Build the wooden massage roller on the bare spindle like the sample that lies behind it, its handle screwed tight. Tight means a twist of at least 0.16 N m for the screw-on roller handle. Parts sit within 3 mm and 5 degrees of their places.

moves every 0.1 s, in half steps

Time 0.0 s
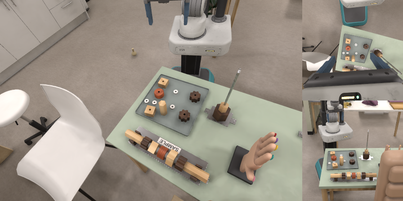C555 R502578384500600500597500477110e538505468

R500500500500500500460
R505512497503508497460
R513530492505518491460
R520552483509532484460
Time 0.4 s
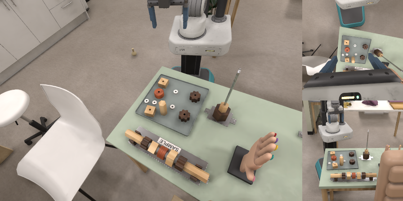C555 R504582383504600502595497469093e537505466

R528570479513542479465
R531582476514548475500
R533584475514552475500
R534582473515552473500
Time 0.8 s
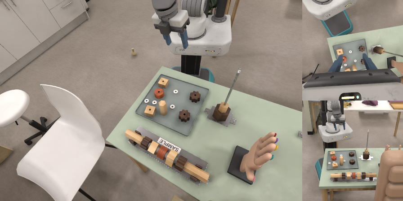C555 R510600378524597508576487436063e531506453

R534582471515552473500
R532582470514552475500
R534582473514552475500
R534580471514552475500
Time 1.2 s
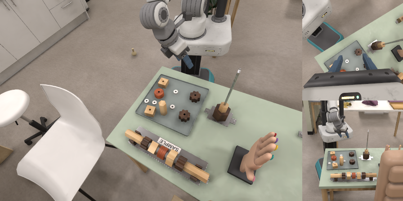C555 R518617371544589505543484411063e524510439

R532580470514550475500
R531580470514550475500
R531580470514552475500
R529580467514552475500
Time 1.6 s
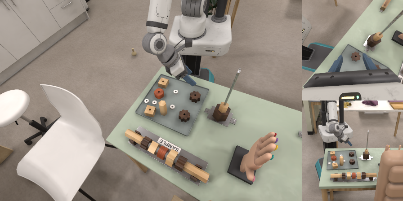C555 R524634365560580495504490401063e517517425

R529578467512550475500
R526568472511544478500
R519550479509534484500
R512530489505520491500
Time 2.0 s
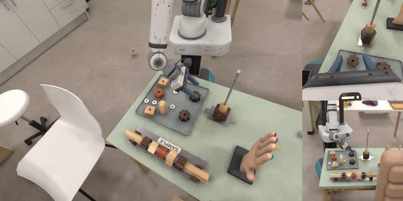C555 R529647359568571482475500403063e511525414

R504512495501508496500
hold
hold
R500502500
R501516503500502500500
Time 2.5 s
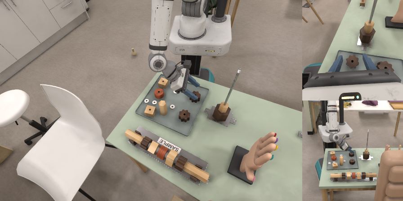C555 R529648359568571481473500404063e510527412

R501530504500504500500
R501536504
R501536504
R501534503
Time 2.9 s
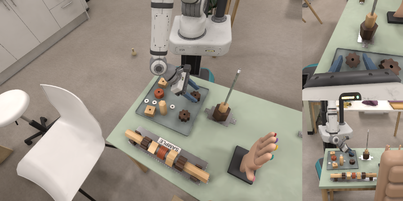C555 R530655360568571480471500404063e508530408

R499530502
R500518500
hold
hold
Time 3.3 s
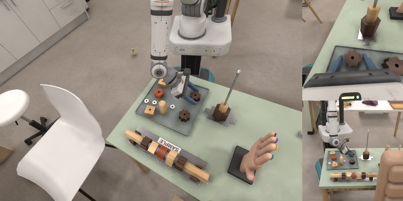C555 R530659360568571480471500404063e507533406

hold
R500500500500502500460
R500500500500502500460
R500498500500500500460
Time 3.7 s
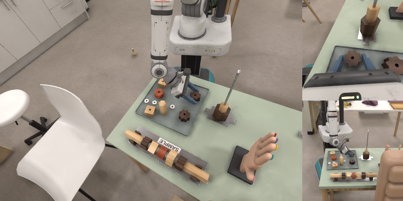C555 R530659360568571480471500404053e507533406

R500498500500500500460
R500500500500500500460
R499500502500500500490
R500486500500500500490
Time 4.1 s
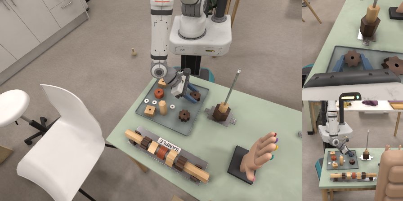C555 R530659360568571480471500404048e507533406

R500460500500500500490
R501430496
R504406489500502500500
R508390482500506500500
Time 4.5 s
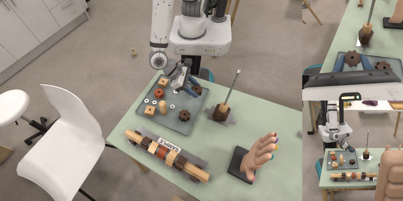C555 R530643358567571479469500405048e512525414

R509382478500508500500
R510378476498508499500
R508376473499506497500
R510376474501506498500
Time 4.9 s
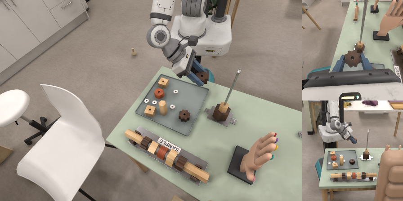C555 R532617353566571475464500407048e520514429

R511378472500508500500
R512382470500508500500
R510390468500506500500
R513410466
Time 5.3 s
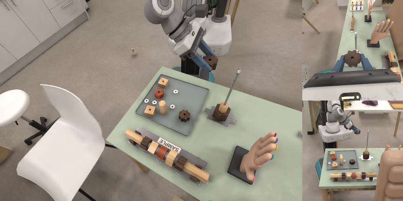C555 R534593346564571472460500409048e526510439

R515436467499502497500
R510460474499502497500
hold
hold
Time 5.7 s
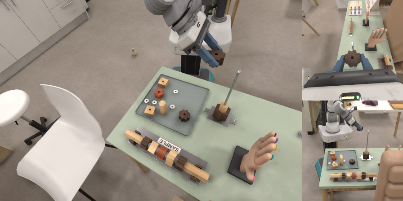C555 R536586342565571471459500409048e528509440

hold
hold
R519500491
R540500481
R552502475
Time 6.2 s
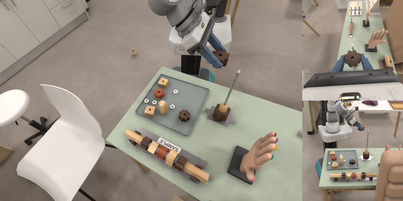C555 R540587340565571471459500409048e528510439

R554502475
R552500476
R546502479
R530506484
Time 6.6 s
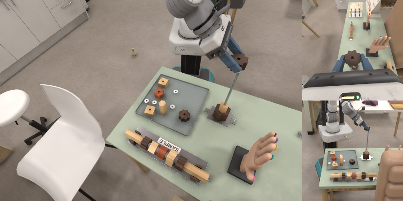C555 R551587335564571471459500409048e531510436

R514510494
R504512499
R502514501
R500510500
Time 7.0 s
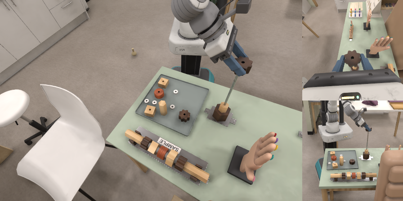C555 R553590334565571471459500409048e531511435

hold
hold
hold
R503506499504500508500
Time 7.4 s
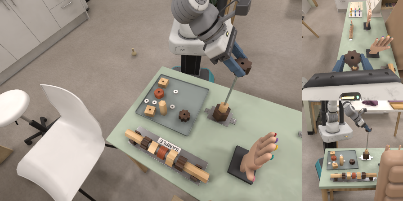C555 R553590334564571471459500409048e531511434

R505510497507500513500
R505516497505500510500
R500520500
R497530503495500494500
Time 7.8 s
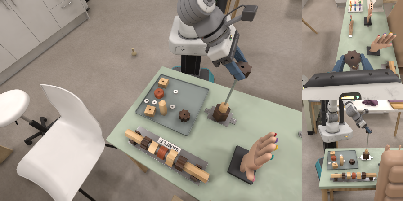C555 R553594334560575473459500409048e532511433

R495542503493500487500
R495560503
R497574501
R500584500
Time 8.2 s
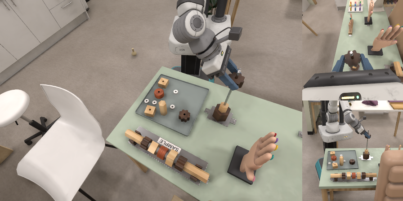C555 R553608334564571471459500409048e530514428

R500590500498500499500
R500594500
R500592500
R499584502
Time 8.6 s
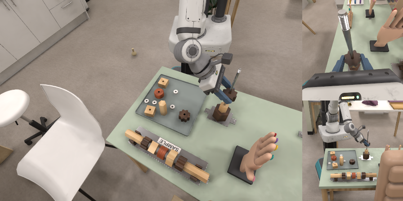C555 R553627334564571471459500409048e528519417

R499574502
R499554502
R500534500
R500514500
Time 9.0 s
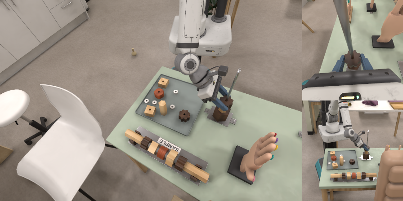C555 R553637335565571471459500409048e527524410

hold
hold
R500504500502500501510
hold
hold
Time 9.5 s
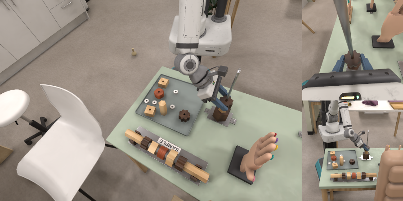C555 R552637335565570471459500409050e526525410

hold
hold
hold
R486496506
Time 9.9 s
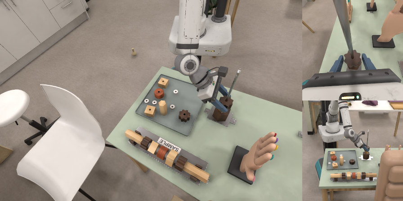C555 R552638335564571471459500409058e526525409

R461492517
R434488536
R411486556
R402486572
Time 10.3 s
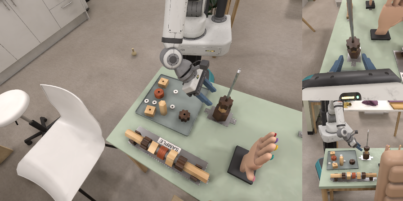C555 R537635344565571471459500409058e520522414

R401486582
R403490587
R405496589
R413520582
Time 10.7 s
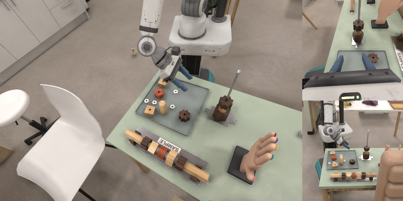C555 R517634362565570470459500409058e511519425

R428554568
R449574547
R473572525
R491550510
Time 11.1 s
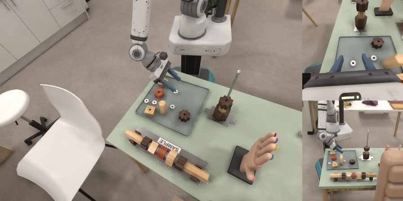C555 R508648370565570471459500409058e500524422

R497524503
hold
hold
hold
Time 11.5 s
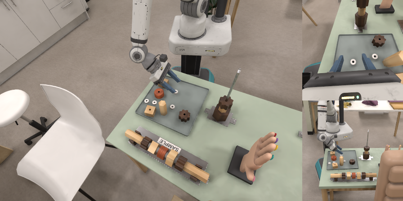C555 R508649370565571471459500409058e498526421

R502520501500500500477
R501542503
R502552501
R500544500
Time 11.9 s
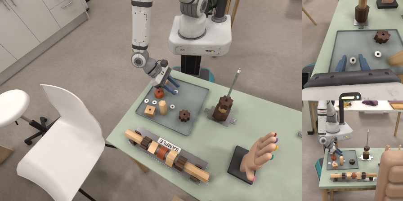C555 R508659371565571471459500409035e494532416

R500526500
hold
hold
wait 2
R502500501500500500465
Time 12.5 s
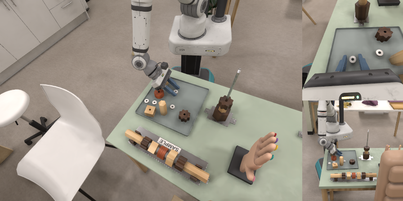C555 R508660371565571471459500409035e493533415

hold
hold
hold
hold
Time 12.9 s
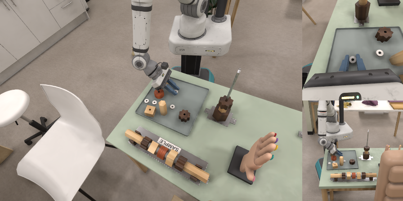C555 R508660371565571471459500409021e493533415

hold
R500494500
R501474498
R506448495
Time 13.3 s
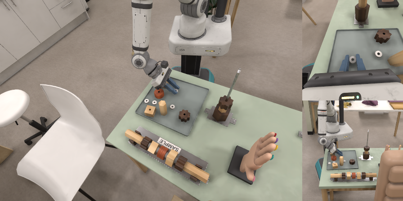C555 R508656370565571471459500409021e494531416

R517422486
R530406478
R542398467
R550396461
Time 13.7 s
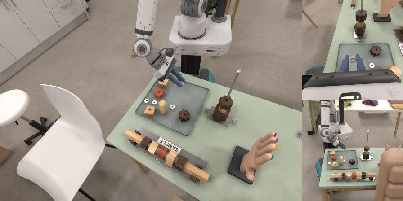C555 R517634364564571471459500409021e510518427

R553394458
R554394456
R551394457
R553394458
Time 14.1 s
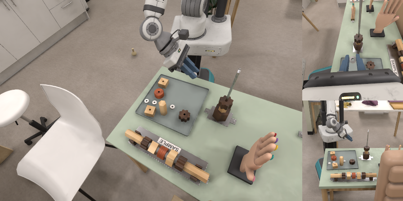C555 R526614356564571471459500409021e520513434

R553394458
R553396458
R556404455
R562416450
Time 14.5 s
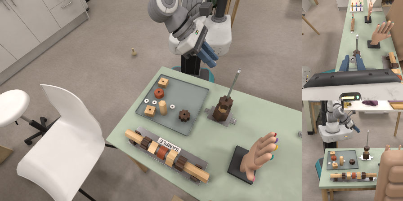C555 R538593346564571471459500409021e528509441

R565438447
R562462448
R554482454
R545494464
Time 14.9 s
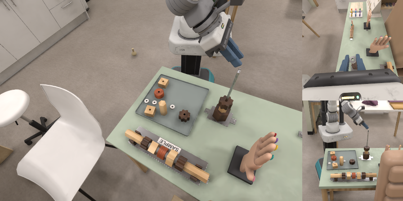C555 R551586336564571471459500409021e531510438

R525498481
R508500494
hold
hold
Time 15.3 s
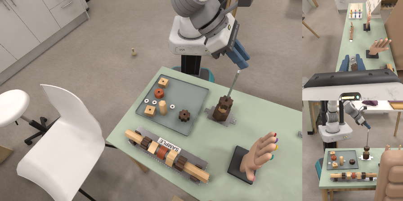C555 R553586334565571471459500409021e532510436

R500510500
R498520499
R499524497
R501518498
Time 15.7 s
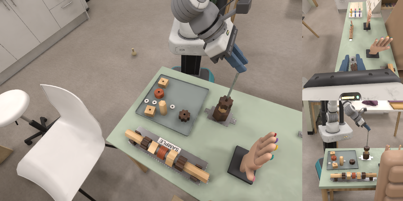C555 R553590334565571471459500409021e531511435

R500510500
hold
hold
hold
R504506499503500509500
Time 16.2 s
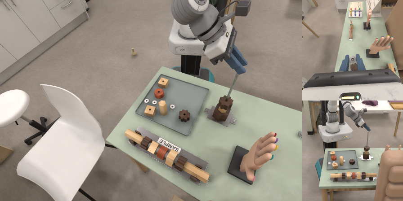C555 R553590334565571471459500409021e531511434

R507512498507500517500
R505516497506500514500
R500518500
R497524501498500493500
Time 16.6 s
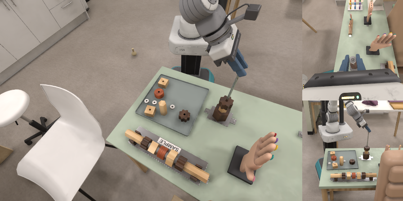C555 R553594334559577474459500409021e532512432

R495530503495502488500
R495540503495500488500
R497550501496500492500
R498568499497500495500
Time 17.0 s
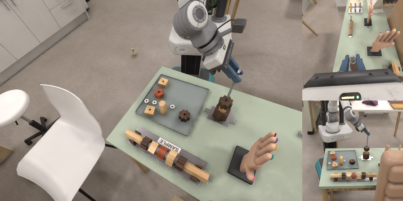C555 R553602334564571471459500409021e531513429

R498580499
R499586502
R501586503
R500578500
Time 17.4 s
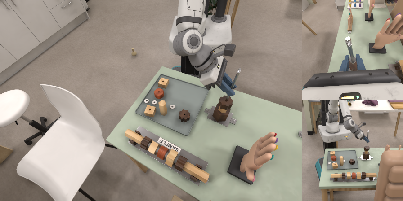C555 R553620334565571471459500409021e529518420

R500568500
R500548500
R499528502
R499512502
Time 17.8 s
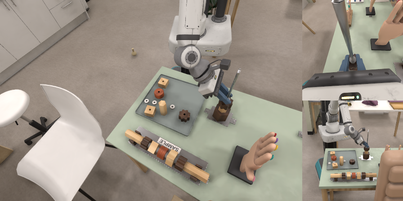C555 R553631334565571471459500409021e527522414

hold
hold
R500502500499500502527
hold
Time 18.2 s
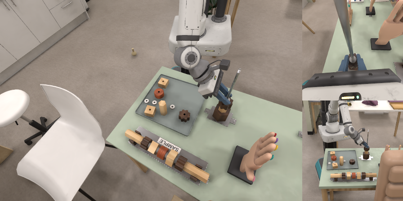C555 R552631334564571471459500409029e527522414

hold
hold
hold
hold
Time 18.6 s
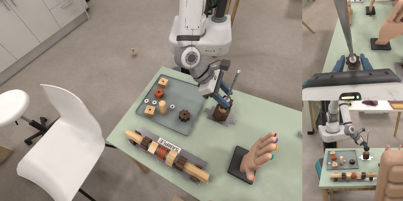C555 R553631334564571471459499409048e527522414

R486498506
R461494517
R434494536
R414502554500502500500
